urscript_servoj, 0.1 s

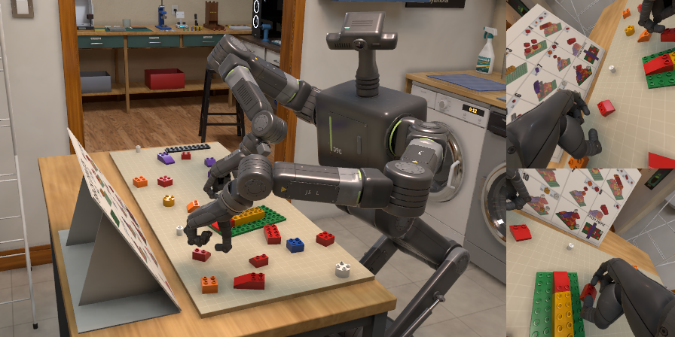R joints 131 11 -118 108 -98 82 -54, 490 -40 65, 0 0 -100, 85 -53 0, 11, tips 18 29 107, 18 64 108, 6 45 63, -10 42 56, -22 42 51. L joints 100 35 -86 69 103 -60 -25, 648 145 55, 0 -1 -100, -57 82 0, 16, tips 17 -25 107, 17 -69 108, 6 -43 74, -10 -40 66, -21 -39 60. Torso joints 179. Base. Camera 1183 1043 642, -55 -76 -35, -82 57 4
servoj([2.2866, 0.1908, -2.0540, 1.8904, -1.7080, 1.4383, -0.9444]) # right
rq_move(226) # right
set_thumb([0.018, 0.029, 0.107]) # right
set_index([0.018, 0.064, 0.108]) # right
set_middle([0.006, 0.045, 0.063]) # right
set_ring([-0.010, 0.042, 0.056]) # right
set_little([-0.022, 0.042, 0.051]) # right
servoj([1.7395, 0.6073, -1.4940, 1.2101, 1.8001, -1.0408, -0.4292]) # left
rq_move(213) # left
set_thumb([0.017, -0.025, 0.107]) # left
set_index([0.017, -0.069, 0.108]) # left
set_middle([0.006, -0.043, 0.074]) # left
set_ring([-0.010, -0.040, 0.066]) # left
set_little([-0.021, -0.039, 0.060]) # left
set_torso([0.179])
set_base([0.000, 0.000, 0.0000])

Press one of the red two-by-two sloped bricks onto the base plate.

servoj([2.2895, 0.0931, -2.0404, 1.8060, -1.5135, 1.5913, -0.6833]) # right
rq_move(255) # right
set_thumb([0.018, 0.036, 0.103]) # right
set_index([0.019, 0.056, 0.104]) # right
set_ring([-0.010, 0.042, 0.057]) # right
set_little([-0.021, 0.041, 0.051]) # right
servoj([1.7407, 0.6076, -1.4937, 1.2106, 1.8003, -1.0411, -0.4288]) # left
set_thumb([0.017, -0.025, 0.106]) # left
set_index([0.017, -0.070, 0.109]) # left
set_base([0.000, 0.000, -0.0001])
